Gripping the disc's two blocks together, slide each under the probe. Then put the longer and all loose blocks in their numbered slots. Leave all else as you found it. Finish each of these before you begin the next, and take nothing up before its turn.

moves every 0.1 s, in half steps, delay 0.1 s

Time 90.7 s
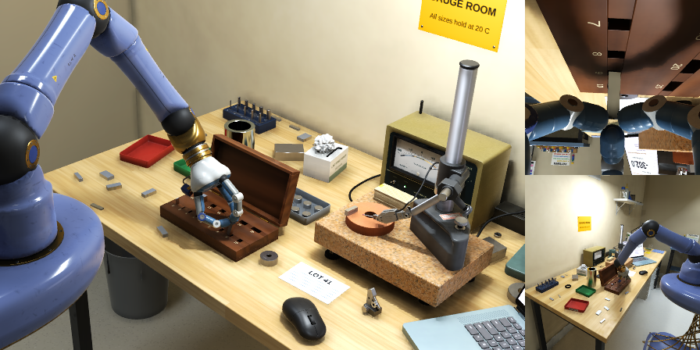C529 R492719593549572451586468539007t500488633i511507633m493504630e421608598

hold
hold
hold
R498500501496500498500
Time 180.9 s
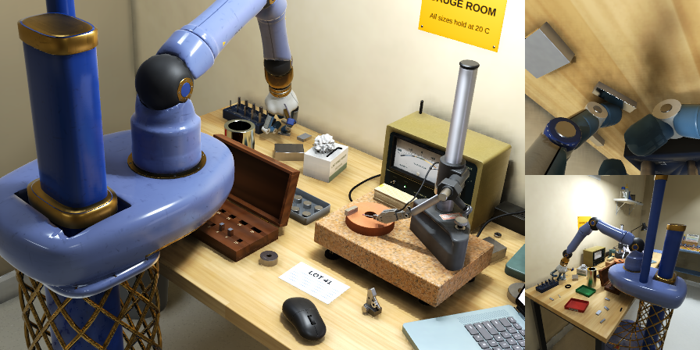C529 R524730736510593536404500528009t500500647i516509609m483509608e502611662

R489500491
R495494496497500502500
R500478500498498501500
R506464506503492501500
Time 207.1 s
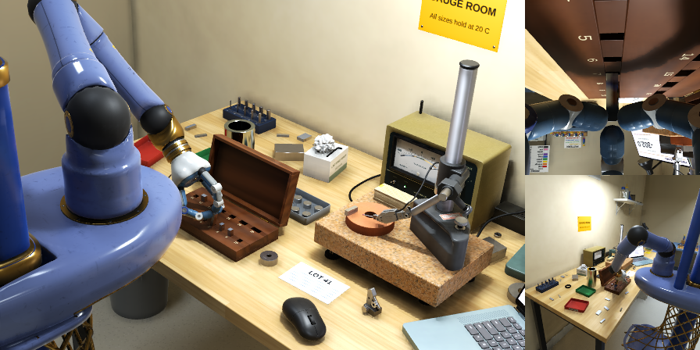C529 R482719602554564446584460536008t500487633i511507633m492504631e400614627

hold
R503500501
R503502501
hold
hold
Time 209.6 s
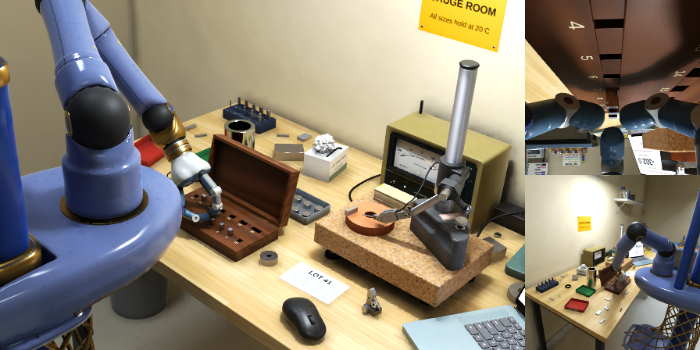C529 R481721604550571450586463534013t500484633i513508633m490506631e404611627

hold
hold
R497478502m499501500
R494456509t500499500m498501500
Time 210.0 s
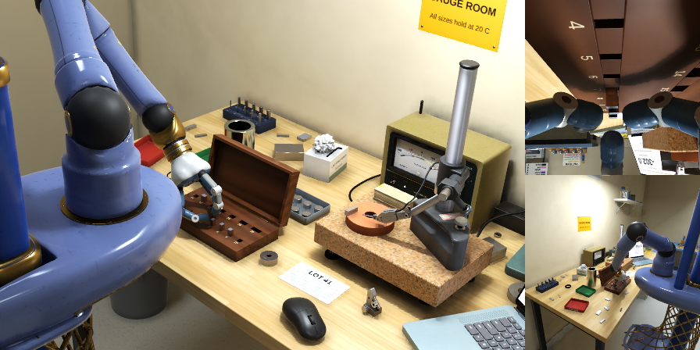C529 R481721604550571450587463534017t500483633i515509633m486508633e404611627

R496440519502496506500m499501500
R504426528502492511500
R509410539504488517500
R513396552504486521500
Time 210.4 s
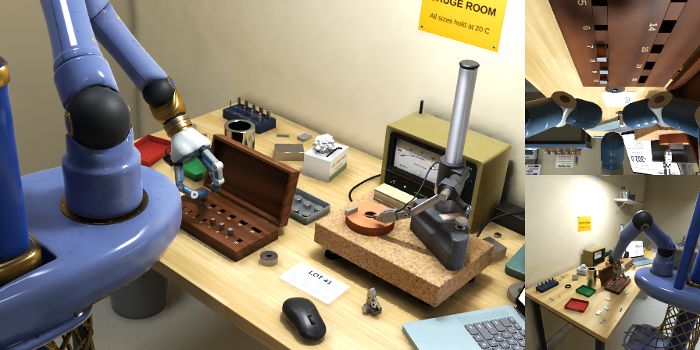C529 R481707609547575454587468537019t500483633i515509633m485509633e405598621

R516390561506482527500
R521398568508478531500
R526420586511470538500
R530446603515462545500
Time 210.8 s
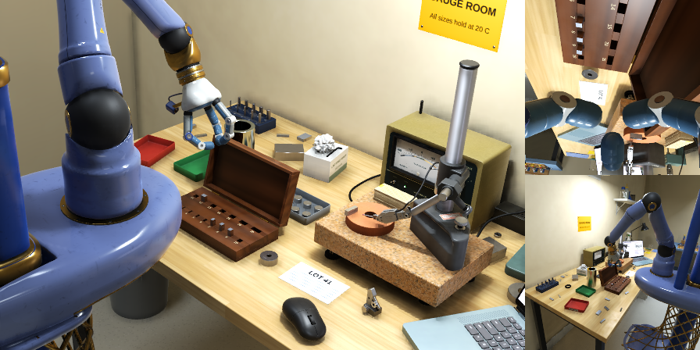C529 R483685623536587465586484549019t500483633i515509633m485509633e417576606

R534474617521456546500
R535496618526456543500
R531510609524460537500e578524527
R528514599524466529500e568532530
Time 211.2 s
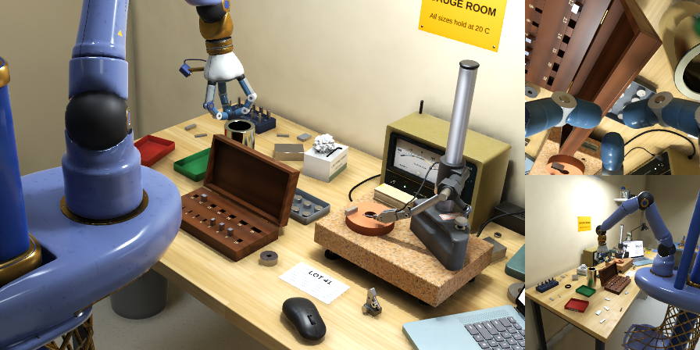C529 R490681648513598487569500572019t500482633i515509633m485509633e436573604

R521514575520474523500
R513512549514484514500
R508506526509492506500
hold
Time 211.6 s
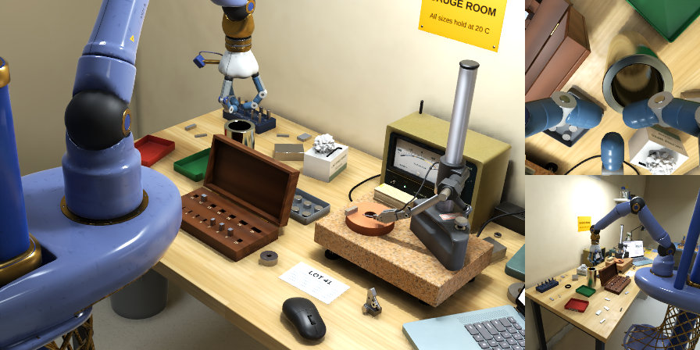C529 R493684662501600499557501582019t500482633i515509633m485509633e448579609

hold
R500500500
hold
B503501500
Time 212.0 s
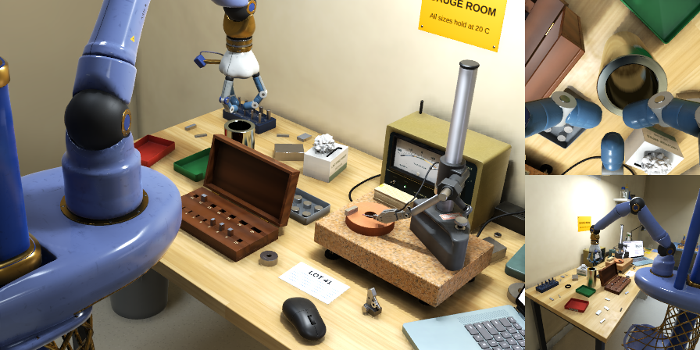C529 R493684663501600500556500583019t500482633i515509633m485509633e449579609

B510503500
B518505500
B524506500
B529507500
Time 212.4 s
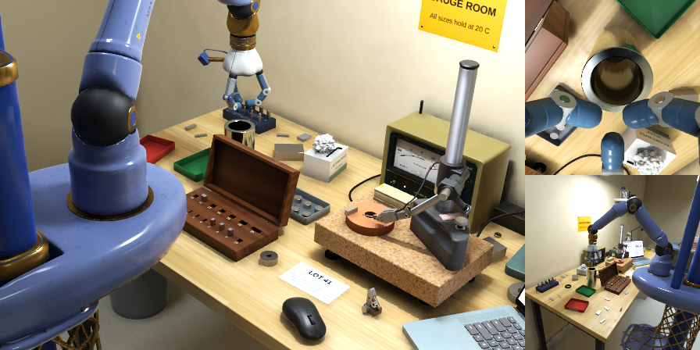C529 R496684668501600500556500583019t500482633i515509633m485509633e451579613

B534509500
B538510500
B541511500
B541511499
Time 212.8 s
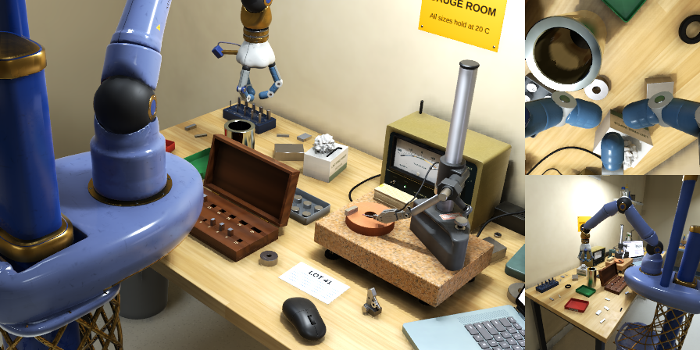C529 R504684681501600500556500583019t500482633i515509633m485509633e459579626

B541511499
B538510500
B535509500
B531508500
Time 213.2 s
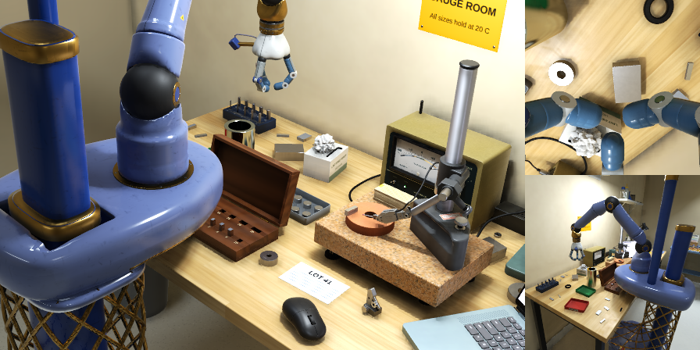C529 R513684696500600500556500583019t500482633i515509633m485509633e468579641

B525507500
B519505500
B512503500
hold
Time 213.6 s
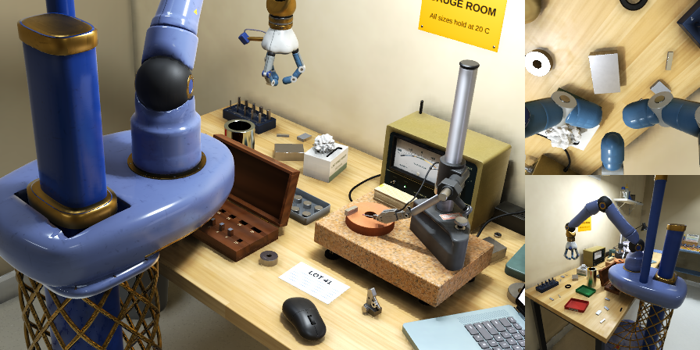C529 R519684705501600500556500583019t500482633i515509633m485509633e474579651

hold
R500502500
R504518517
R507538532
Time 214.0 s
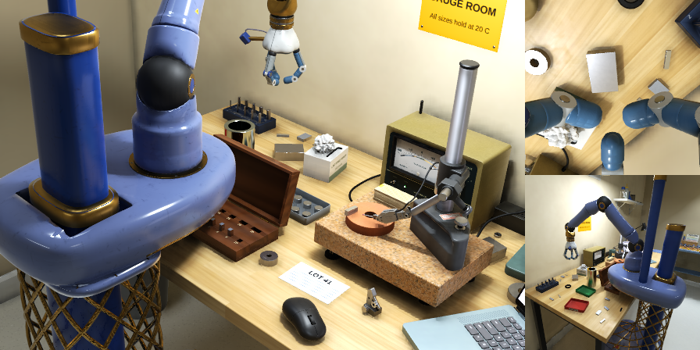C529 R519684706501600500556500583019t500482633i515509633m485509633e475580652

R510558548
R515574562
R517586573
R515590574503498501500
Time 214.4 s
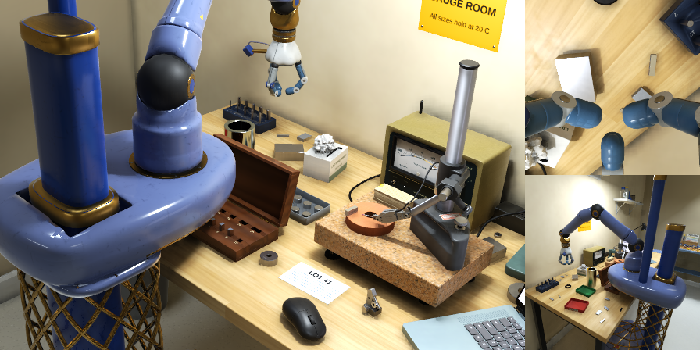C529 R522698717500600499556501583019t500482633i515509633m485509633e478591662

R514586565
R510576551
R505562530
R502546511
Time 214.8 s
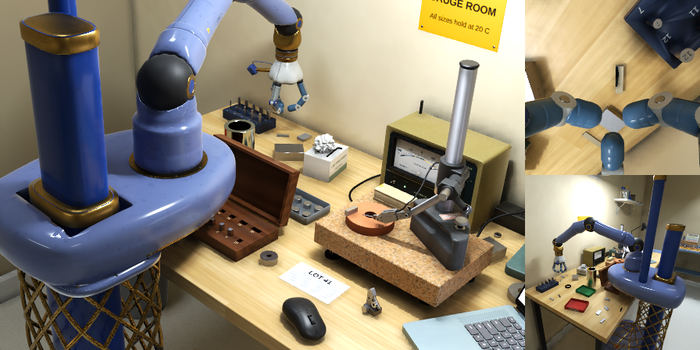C529 R524716730500600499556501583019t500482633i515509633m485509633e484611672

R501522502
R500506500
hold
hold
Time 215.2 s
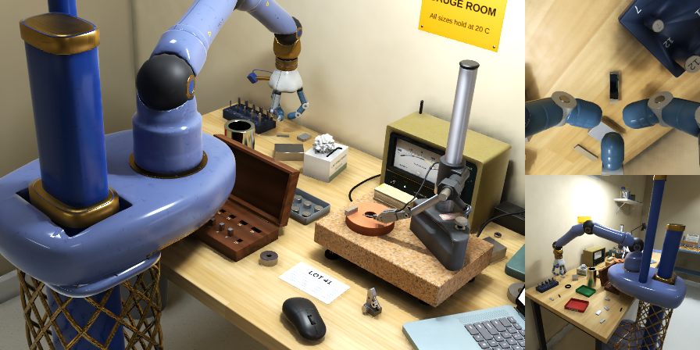C529 R524720731500600500556500583019t500482633i515509633m485509633e485616673

R507516500500502500500
R516534499500504500500
R522544500501506502500
R522544500503506501500
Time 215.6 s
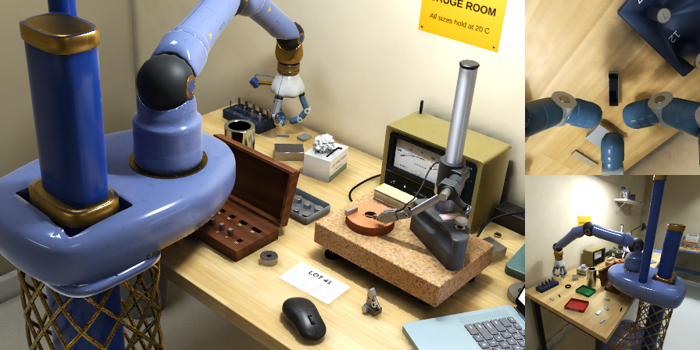C529 R527725731500600500557500582019t500482633i515509633m485509633e487619673

R514536500
R507526500
R502522499
R500518500
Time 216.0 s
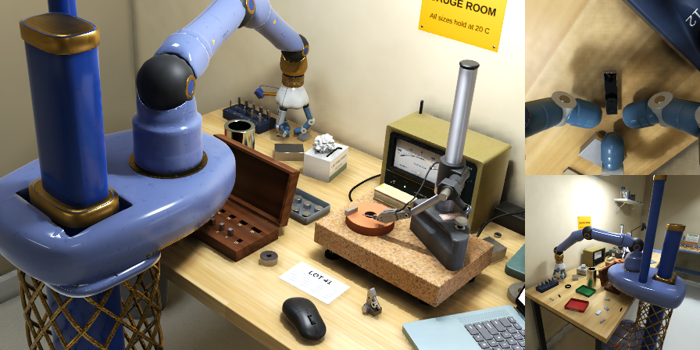C529 R529732731500600501559500581019t500482633i515509633m485509633e490626674

R500512500
hold
Rm498501502
Rm497501502
R501504497498502501500t500503500i498499500m500499502
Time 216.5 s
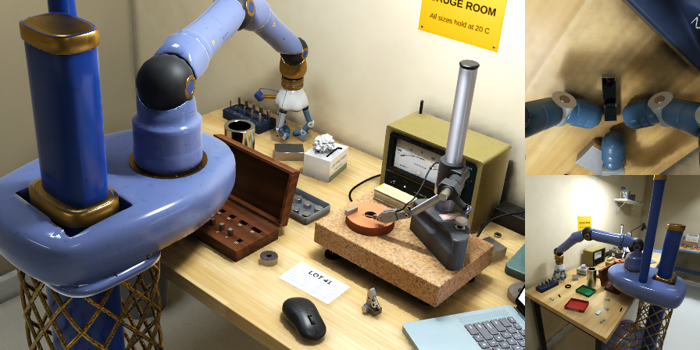C529 R529734731500600501559499581018t500482633i515509633m487508631e490628674

R501502497t500505500i496497500m502498502
R501500497497500502500t500505500i496497500
Rt500505500i495497500m503497501
Rt500501499i498499499m501498499
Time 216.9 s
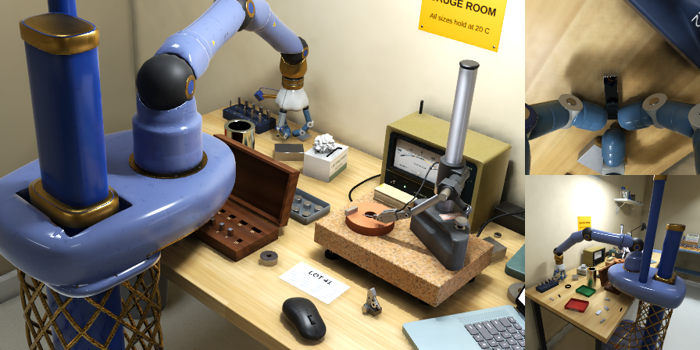C529 R529733731500600499559500581010t500487633i512507633m489507632e490628674

Ri498499498
Ri498498497m500500499
Ri499498498m499501501
hold
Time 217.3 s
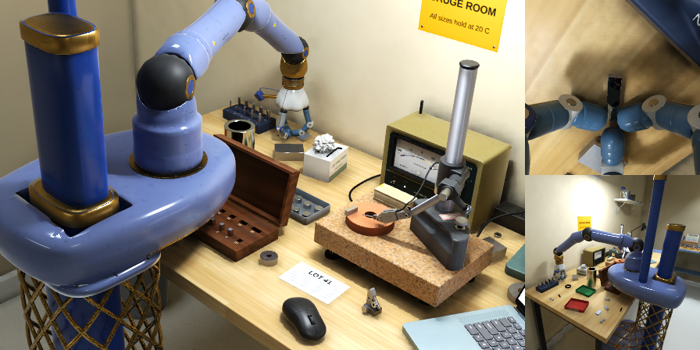C529 R529733731500600499559501581009t500487632i511507632m491506631e490629674

hold
R497498499i500498499
R496494501503498501500
R494490502
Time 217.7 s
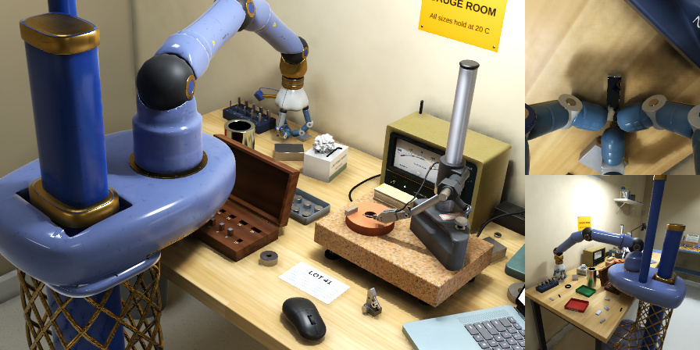C529 R529733731500600499559501581009t500487632i511507632m490506632e490628674

R494486499i500499500
R493486500
R494488502
R496494501
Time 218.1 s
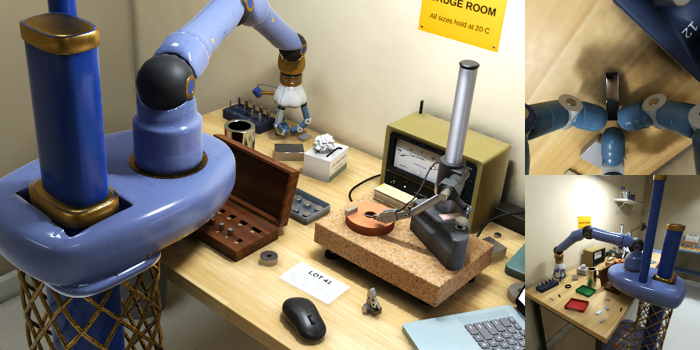C529 R528731731500600501559500581010t500487632i512507633m490506632e489625674

hold
hold
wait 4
R498480489496502498500i498498498m501499499
R495460477494508494500t500502499
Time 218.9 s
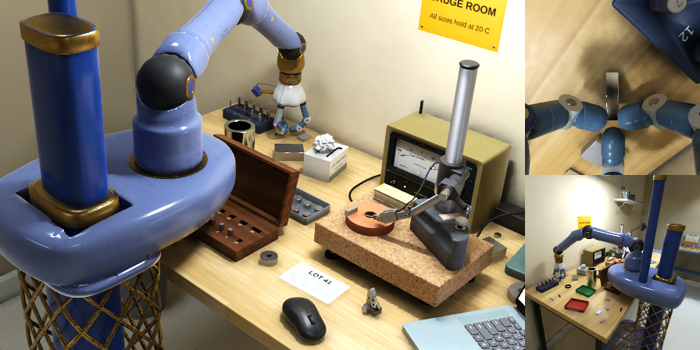C529 R527730731500600500559500581010t500487632i512507633m490506632e489625674

R487444458489516488500i497498498m502499499e447438499
R481436436482522481500m501499499
R478428423479526476500
R476422417478528474500
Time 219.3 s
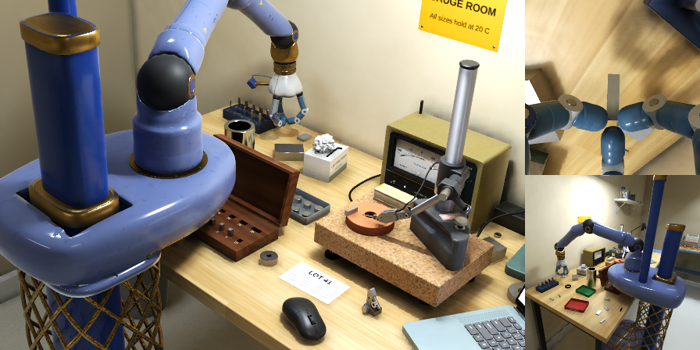C529 R525720722508599493567500574008t500487632i511507632m491505631e479612673

R477422415478528471500
R477424415479528468500
R476424413481528467500
R477424415482528466500
